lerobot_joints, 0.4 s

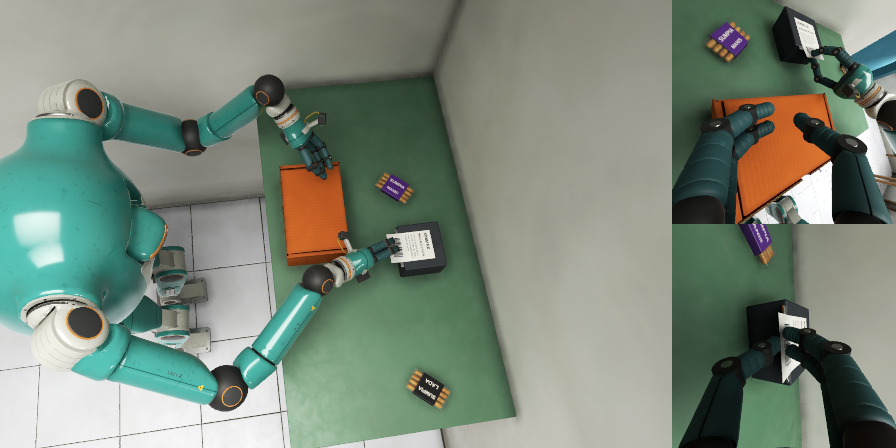R joints 59 35 -42 84 18 -38 50, 708 -80 883, 84 35 -42, 45 -2 89, 0, tips 0 -10 146, 12 6 147, -12 9 147. L joints 48 14 10 107 46 -97 106, 568 124 950, 47 -61 -64, -30 -79 53, 20, tips 0 19 146, 12 -18 146, -12 -18 146. Torso joints 452. Base. Camera 450 -438 2116, 10 33 -94, 99 -16 5
{"right_j1.pos": 59.1, "right_j2.pos": 35.3, "right_j3.pos": -41.6, "right_j4.pos": 84.4, "right_j5.pos": 17.8, "right_j6.pos": -37.9, "right_j7.pos": 50.3, "right_grip.pos": 0, "right_thumb_x.pos": 0.0, "right_thumb_y.pos": -9.8, "right_thumb_z.pos": 145.8, "right_index_x.pos": 11.5, "right_index_y.pos": 6.5, "right_index_z.pos": 147.2, "right_middle_x.pos": -11.5, "right_middle_y.pos": 8.6, "right_middle_z.pos": 147.4, "left_j1.pos": 47.6, "left_j2.pos": 14.3, "left_j3.pos": 10.3, "left_j4.pos": 107.0, "left_j5.pos": 46.5, "left_j6.pos": -97.3, "left_j7.pos": 105.7, "left_grip.pos": 16, "left_thumb_x.pos": 0.0, "left_thumb_y.pos": 19.3, "left_thumb_z.pos": 145.8, "left_index_x.pos": 11.5, "left_index_y.pos": -18.4, "left_index_z.pos": 146.4, "left_middle_x.pos": -11.5, "left_middle_y.pos": -18.0, "left_middle_z.pos": 146.3, "t1.pos": 452.1, "forward.pos": 0.0, "left.pos": 0.0, "turn_left.pos": 0.0}

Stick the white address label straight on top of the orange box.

{"right_j1.pos": 59.1, "right_j2.pos": 35.3, "right_j3.pos": -41.6, "right_j4.pos": 84.4, "right_j5.pos": 17.8, "right_j6.pos": -37.8, "right_j7.pos": 50.3, "right_grip.pos": 0, "right_thumb_x.pos": 0.0, "right_thumb_y.pos": -0.2, "right_thumb_z.pos": 141.2, "right_index_x.pos": 11.5, "right_index_y.pos": -1.1, "right_index_z.pos": 143.4, "right_middle_x.pos": -11.5, "right_middle_y.pos": -0.2, "right_middle_z.pos": 143.1, "left_j1.pos": 47.6, "left_j2.pos": 14.3, "left_j3.pos": 10.3, "left_j4.pos": 107.0, "left_j5.pos": 46.5, "left_j6.pos": -97.3, "left_j7.pos": 105.7, "left_grip.pos": 16, "left_thumb_x.pos": 0.0, "left_thumb_y.pos": 20.0, "left_thumb_z.pos": 145.9, "left_index_x.pos": 11.5, "left_index_y.pos": -17.8, "left_index_z.pos": 146.5, "left_middle_x.pos": -11.5, "left_middle_y.pos": -17.9, "left_middle_z.pos": 146.8, "t1.pos": 452.1, "forward.pos": -0.2, "left.pos": 0.0, "turn_left.pos": 0.0}
